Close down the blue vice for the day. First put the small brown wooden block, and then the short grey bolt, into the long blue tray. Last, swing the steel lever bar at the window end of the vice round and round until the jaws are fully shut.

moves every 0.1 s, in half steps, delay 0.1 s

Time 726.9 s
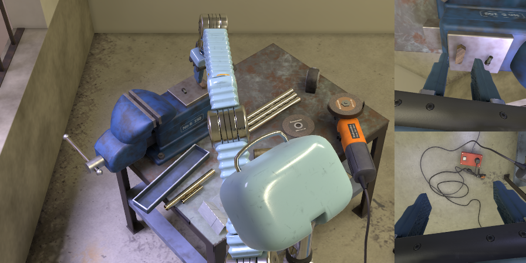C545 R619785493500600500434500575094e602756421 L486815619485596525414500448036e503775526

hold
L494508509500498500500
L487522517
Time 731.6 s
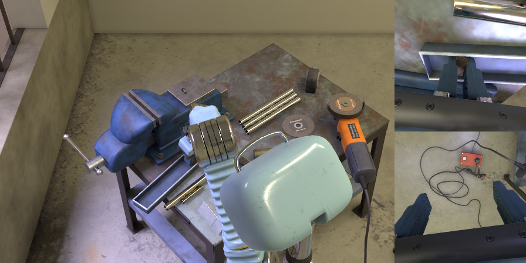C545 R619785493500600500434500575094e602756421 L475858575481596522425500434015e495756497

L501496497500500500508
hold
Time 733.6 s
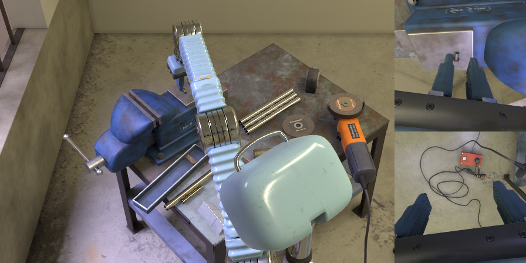C545 R619785493500600500434500575094e602755421 L472816611490597523409500459023e497770519

hold
hold
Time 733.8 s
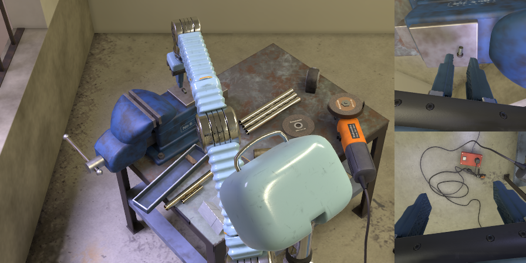C545 R619785493500600500434500575094e602755421 L472816614490597523408500460023e497774524

hold
L495508510501500502506
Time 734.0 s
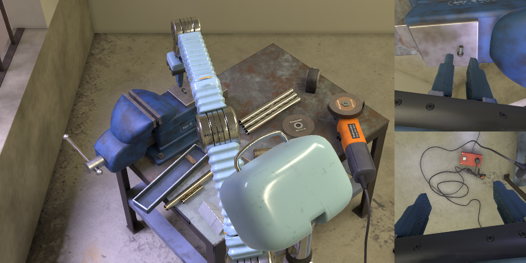C545 R619785493500600500434500575094e602755421 L472816614490597524408500460023e497774524

L490522522
L489536525
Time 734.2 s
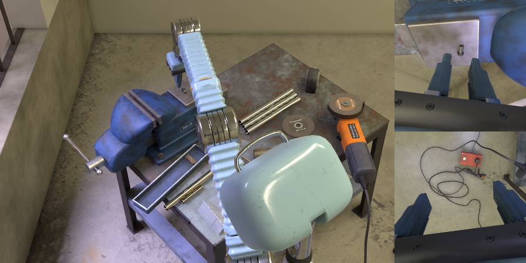C545 R619785493500600500434500575094e602755421 L471818617490597524408500460029e497777527

L491538520
L495534510
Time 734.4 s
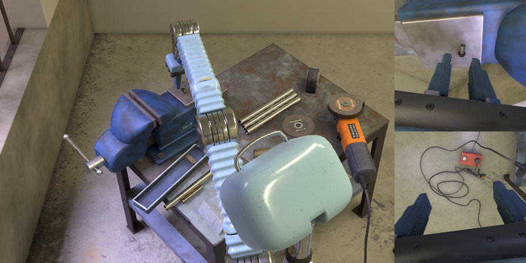C545 R619785493500600500434500575094e602755421 L470822618490597524408500460029e496779528

L498524504
L499510498
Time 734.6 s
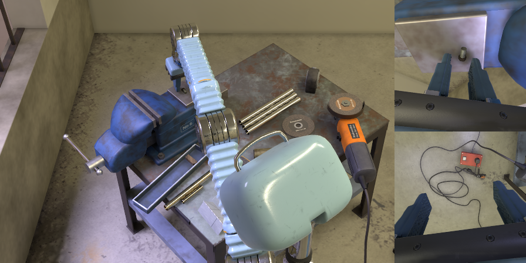C545 R619785493500600500434500575094e602755421 L469825619490597524408500460029e496780529

hold
L499496498
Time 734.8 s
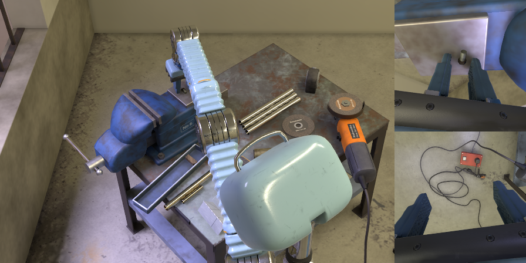C545 R619785493500600500434500575094e602755421 L469827619489597524408500460029e496780529

hold
hold
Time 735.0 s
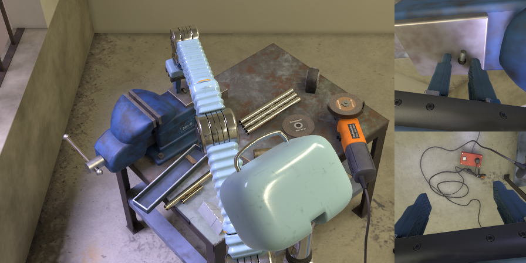C545 R619785493500600500434500575094e602755421 L469827620489597524408500460029e496780529

L501496497500500500472
hold
hold
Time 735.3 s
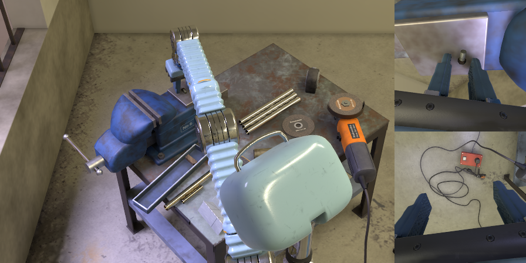C545 R619785493500600500434500575094e602755421 L469827620489597524408500460029e496780529

hold
hold
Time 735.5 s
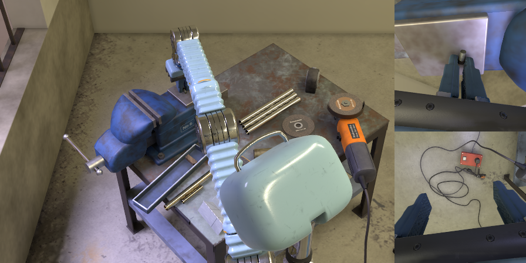C545 R619785493500600500434500575094e602755421 L469827620489597524408500460010e496780529

hold
L499484498
L499462498
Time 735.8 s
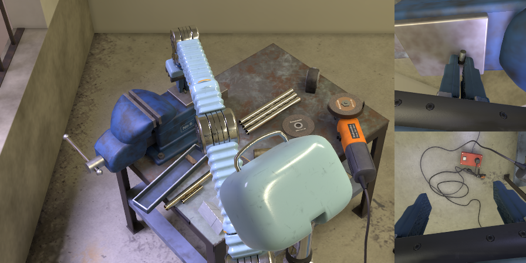C545 R619785493500600500434500575094e602755421 L469827620489597524408500460010e496780529

L498438489500498500500
L498424473500494500500
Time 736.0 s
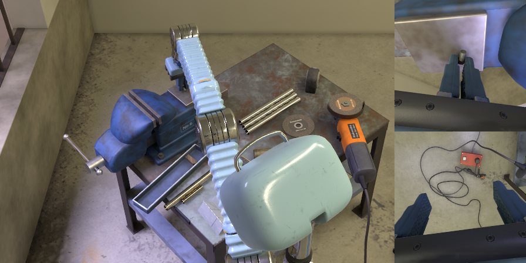C545 R619785493500600500434500575094e602755421 L469824620489597524408500460010e496781529

L497432453500492500500
L495464433500490500500
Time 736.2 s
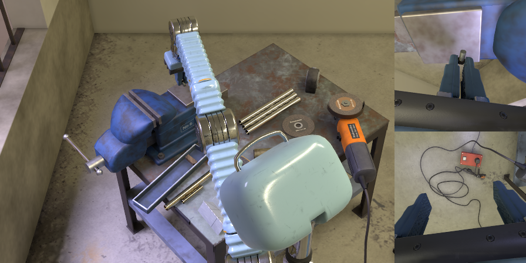C545 R619785493500600500434500575094e602755421 L469814616489596524409500458010e496777526

L492490418500490500500
L491498405500488500500
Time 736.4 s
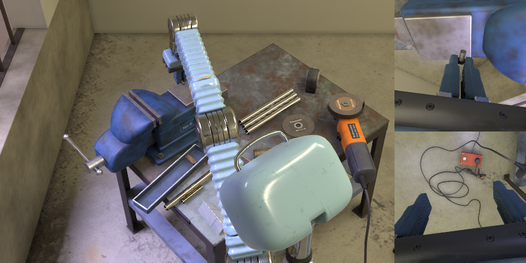C545 R619785493500600500434500575094e602755421 L468812609488596523411500455010e496768517

L490498394500488500500
L490500387499488498500
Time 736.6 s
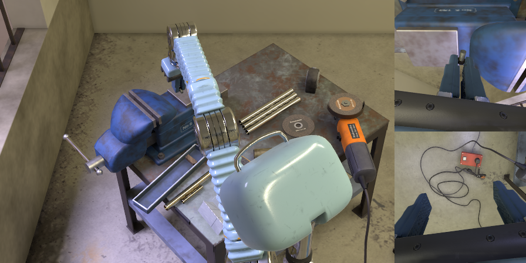C545 R619785493500600500434500575094e602756421 L468812602487596523412500452010e496763511

L489500385499486498500
L489510390497484499500
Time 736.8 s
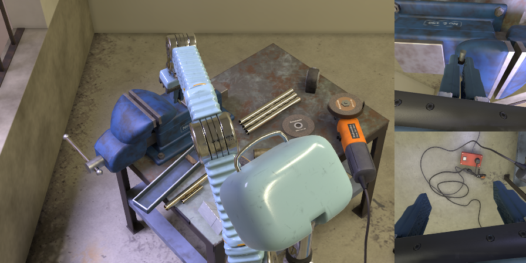C545 R619785493500600500434500575094e602756421 L466813590486596523415500448010e495757499

L488524392497482499500
L492548409497482499500
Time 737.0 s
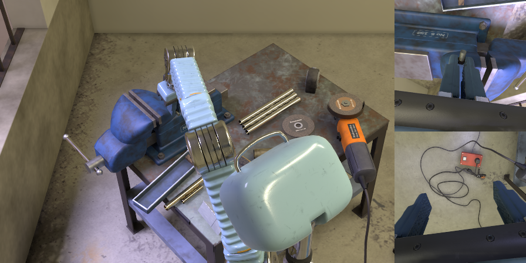C545 R619785493500600500434500575094e602756421 L465814579485596523417500444010e493753488

L493572431497484499500
L497594460498486501500
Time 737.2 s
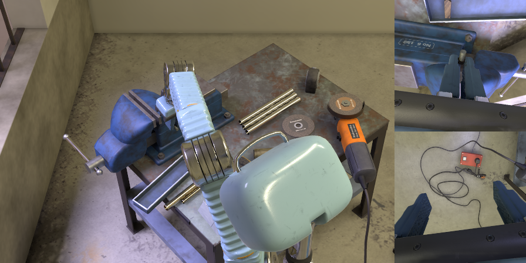C545 R619785493500600500434500575094e602756421 L464818569484596521421500438010e492751479

L497600480500488500500
L498594492500490500500
